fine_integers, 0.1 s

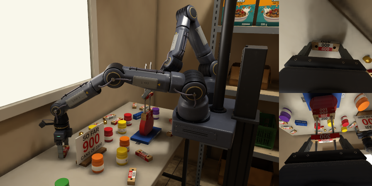R 330 81 252, 62 0 -79, 0 100 0, 89. L 611 446 18, 0 0 -100, 51 -86 0, 89. Base. Camera -168 1149 626, 44 -85 -30, -89 -46 1
32998,8136,25244,-11,24781,-46,8913,61065,44590,1755,30275,8254,16,8909,0,0,0

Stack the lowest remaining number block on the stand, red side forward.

32913,8124,21779,-27,24794,-19,8409,61086,44582,1737,30275,8256,13,8405,-6,23,0
